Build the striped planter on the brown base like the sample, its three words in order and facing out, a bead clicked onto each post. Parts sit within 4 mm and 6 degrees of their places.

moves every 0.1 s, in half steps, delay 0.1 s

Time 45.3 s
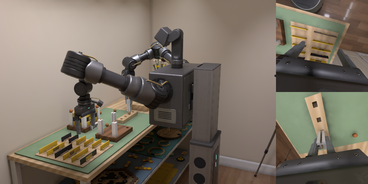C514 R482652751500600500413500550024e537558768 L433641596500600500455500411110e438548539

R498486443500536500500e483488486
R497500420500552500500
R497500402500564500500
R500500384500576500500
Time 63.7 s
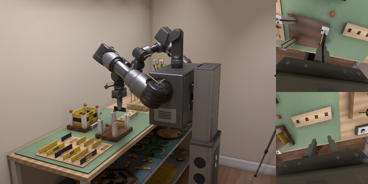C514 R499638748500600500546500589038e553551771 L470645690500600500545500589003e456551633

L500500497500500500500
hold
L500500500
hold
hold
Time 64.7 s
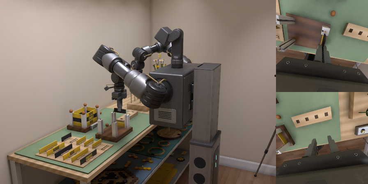C514 R499638748500600500546500589038e553551771 L470648690500600500545500589003e456554634

L500540500
L500550500
L500556500
L500546500
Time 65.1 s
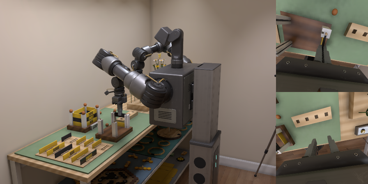C514 R499638748500600500546500589038e553551771 L470658690500600500545500589003e454561637

L500532500
L500516500
hold
hold
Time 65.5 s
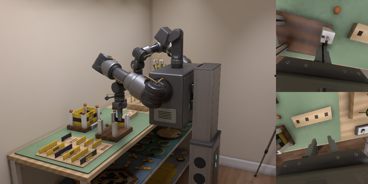C514 R499638748500600500546500589038e553551771 L469663690500600500545500589003e454564638

hold
L502500499500500500518
hold
hold
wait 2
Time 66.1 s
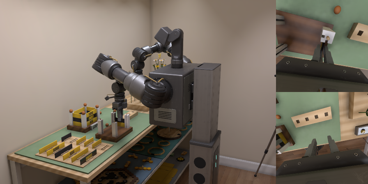C514 R499638748500600500546500589038e553551771 L470663690500600500545500589021e454564638

hold
L499486498
L497464497500498500500
L493446485500490500500e497458479
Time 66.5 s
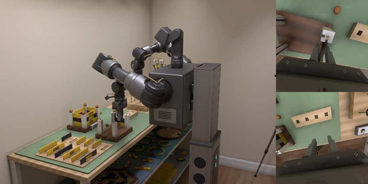C514 R499638748500600500546500589038e553551771 L470662690500600500545500589021e454564637

L485442471500478500500e487454464
L475456450500464500500
L464478428500448500500
L454496407499432498500
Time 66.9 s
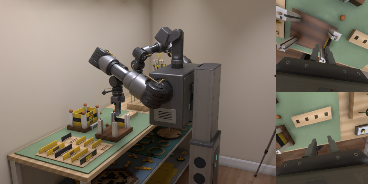C514 R499638748500600500546500589038e553551771 L465651680500600501521499598021e448555626

L446506391499420498500
L441512379500412500500e434514393
L440524375500408500500e440520388
L441538377499408498500e446530385
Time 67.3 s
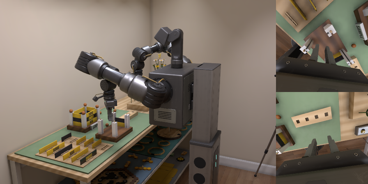C514 R499638748500600500546500589038e553551771 L454653660500600501469499595021e437557610

L445548384499414498500
L451552400499426498500
L459550416497438500500
L472540440498454501500
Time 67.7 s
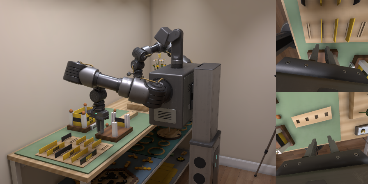C514 R499638748500600500546500589038e553551771 L443663637501600500421500562021e427565587

L481524463498472501500
L491512481500486500500
L498504494500494500500
hold
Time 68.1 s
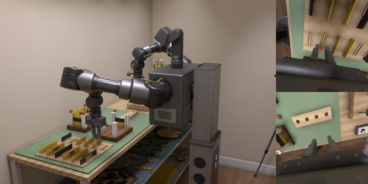C514 R499638748500600500546500589038e553551771 L440668629500600500411500546021e424571578

L500500500
L500500500
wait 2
L500512500
L500524500
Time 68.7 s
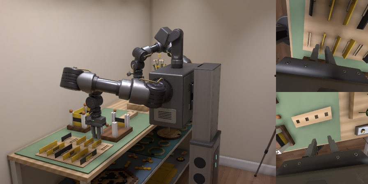C514 R499638748500600500546500589038e553551771 L440669630500600500411500545021e424571578

L500532500e498518510
L500532500
L499524498
L500516500
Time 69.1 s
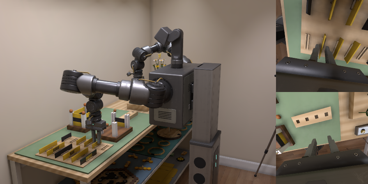C514 R499638748500600500546500589038e553551771 L440675630500600500411500545021e424575579

hold
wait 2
L500500500500500500479
hold
hold
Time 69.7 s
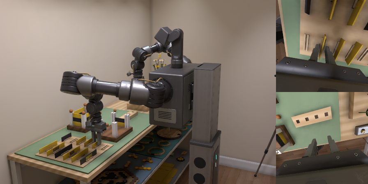C514 R499638748500600500546500589038e553551771 L440676630500600500411500545021e423576580

hold
hold
hold
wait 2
L500490500
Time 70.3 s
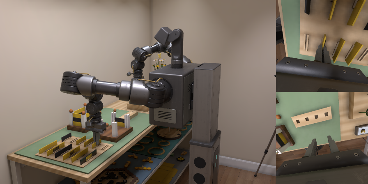C514 R499638748500600500546500589038e553551771 L440676630500600500411500545003e423576580

L501478502500502500500
L506460510500508500500
L511446522500516500500
L520434538500530500500
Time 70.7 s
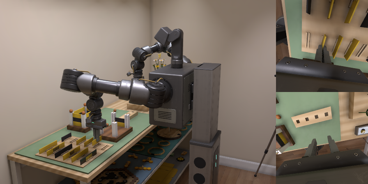C514 R499638747500600500546500589038e553551771 L440670631500600500413500549003e424573580

L529430555500542500500
L538428575500556500500e530438572
L544430591500566500500
L552432606500576500500
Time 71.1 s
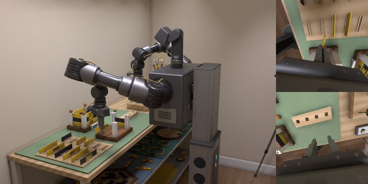C514 R499638747500600500546500589038e553551771 L448654647500600500439500579003e430559594

L557436612500582500500
L557448615500586500500e563456604
L556464613500586500500e569466601
L552482603500578500500e566482591
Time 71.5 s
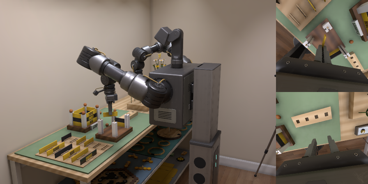C514 R499638748500600500546500589038e552551771 L460643670500600499495501600003e443550616

L547494591502570499500e562492581
L536498575503556500500e552496563
L528502560503544500500
L520512538502530499500
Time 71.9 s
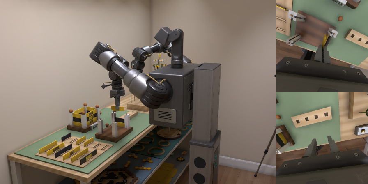C514 R499638748500600500546500589038e553551771 L468642687500600500538500593003e455549630

L511520522500518500500
L504516510500510500500
hold
hold
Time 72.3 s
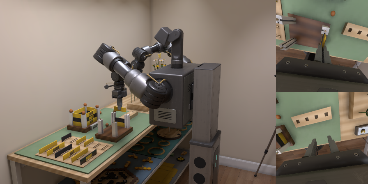C514 R499638748500600500546500589038e553551771 L470645690500600499546500589003e457551634

L502500499
hold
hold
hold
L500510500
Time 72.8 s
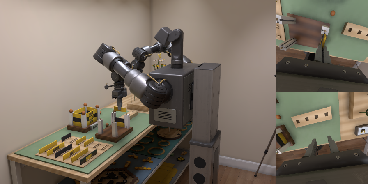C514 R499638748500600500546500589038e553551771 L470645690500600500546500589003e457551634

L502520499
L500522500
L500520500
L500528500
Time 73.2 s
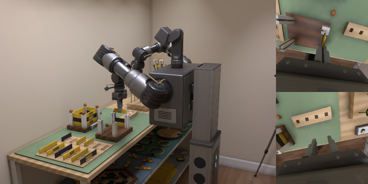C514 R499638748500600500546500589038e553551771 L470648690500600500546500589003e456553635

L500536497
L499534498
L500526500
L500514500
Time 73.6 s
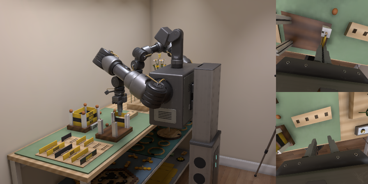C514 R499638748500600500546500589038e553551771 L470655690500600499546500589003e455559636

hold
hold
L500500500500500500518
hold
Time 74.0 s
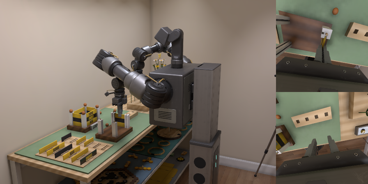C514 R499638748500600500546500589038e553551771 L470657690500600500546500589003e455559636

hold
hold
L502496499
L500476497500498500500
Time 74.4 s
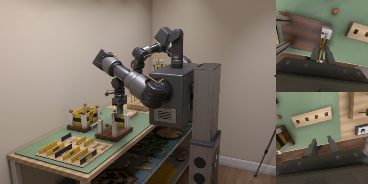C514 R499638748500600500546500589038e553551771 L470657690500600500546500589021e455559636

L495452494500494500500
L483442480500484500500
L473448463500472500500
L457466444500454500500
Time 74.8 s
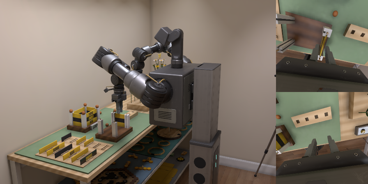C514 R499638748500600500546500589038e553551771 L468647688500600500539500592021e453552630

L443488428500440500500e449488428
L429500408500426500500
L418500396500414500500
L413500387500408500500
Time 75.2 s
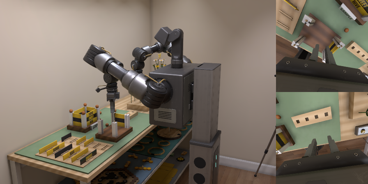C514 R499638748500600500546500589038e553551771 L455645671500600500493500600021e440552612

L413502387500408500500
L417518392498412501500e454522392
L425540404499420498500e463534408
L436574420499432498500e465558429
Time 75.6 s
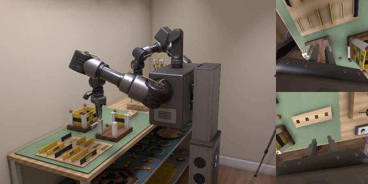C514 R499638747500600500546500589038e553551771 L437647649500600500434499575021e430557589

L449598435498446501500e470572450
L466594455498464501500e478566471
L481568474500478500500e487546485
L492536488
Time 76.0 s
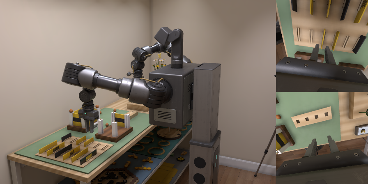C514 R499638747500600500546500589038e553551771 L428663637500600500413500550021e425568582

hold
L500500500501500502500
hold
L500500500
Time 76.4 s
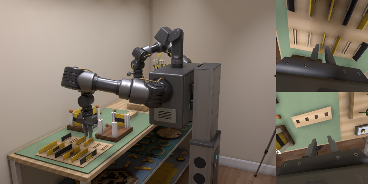C514 R499638748500600500546500589038e553551771 L427668635500600500411500545021e424571581

hold
hold
hold
hold
L501512502
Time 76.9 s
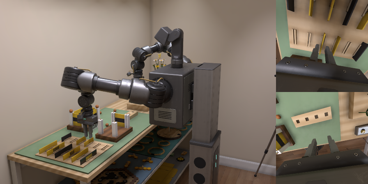C514 R499638748500600500546500589038e553551771 L427668636500600500411500545021e424571581

L501524502
L501532502
L500532500
L500524500
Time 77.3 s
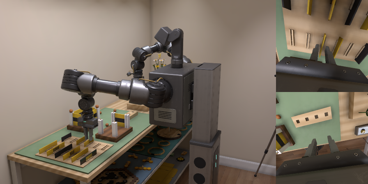C514 R499638748500600500546500589038e553551771 L428673636500600500411500546021e424574582

L500516500
hold
hold
hold
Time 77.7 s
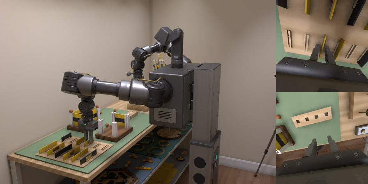C514 R499638748500600500546500589038e553551771 L427676636500600500411500546021e424577583

L500500500500500500479
hold
hold
hold
hold
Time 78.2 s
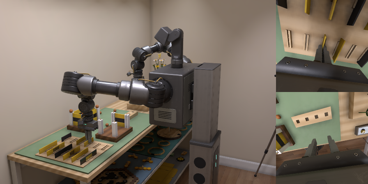C514 R499638748500600500546500589038e553551771 L427676636500600500411500546003e424577583

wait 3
L501478502
L504452502500504500500
L511422506500516500500
L518402511498532501500
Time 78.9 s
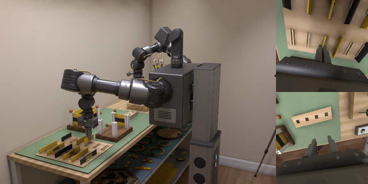C514 R499638748500600500546500589038e553551771 L428667637500600500413500550003e424571582

L527392522498548501500e525416513
L536396530499562498500e530414522
L544414536499574498500
L545440537500582500500
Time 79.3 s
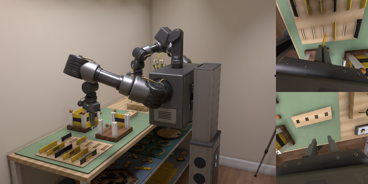C514 R499638748500600500546500589038e552551771 L435646642500600500442500581003e430554585

L547470539500586500500
L545490537500584500500
L545498537500582500500e519486547
L545500537500578500500e521484545
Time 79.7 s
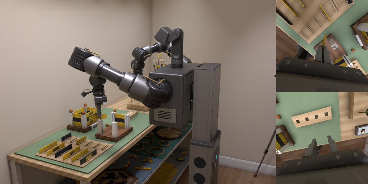C514 R499638748500600500546500589038e553551771 L445642650499600500500500600003e434549594

L540504531500570500500e518492542
L532508525500558500500e513498534
L521514519502540499500e508504525
L512516511502524499500e502510517
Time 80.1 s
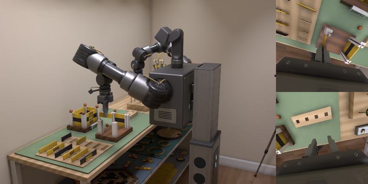C514 R499638748500600500546500589038e553551771 L452643656499600500541500591003e437548602

L505512503e499508508
L503504500500504500500
hold
hold
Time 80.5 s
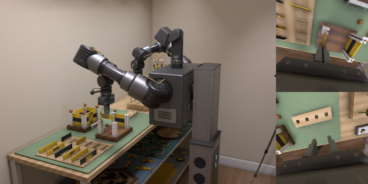C514 R499638748500600500546500589038e553551771 L453645657500600500545500589003e437549603

L500500500
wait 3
L498502501
L497504500
L497512500
L500520500
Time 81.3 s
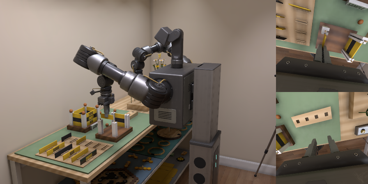C514 R499638748500600500546500589038e553551771 L452646657500600500545500589003e437550603

L500526500
L500530500
L500546500
L500562500
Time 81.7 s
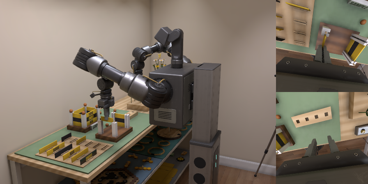C514 R499638748500600500546500589038e553551771 L452651657500600500545500589003e436553604

L500574500
L500576500
L500562500
L502542499
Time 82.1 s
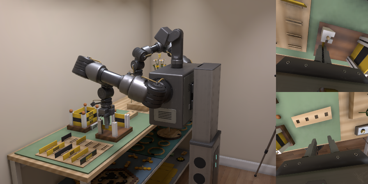C514 R499638748500600500546500589038e553551771 L452667657500600500545500589003e433567608

L502520499
L500506500
hold
hold
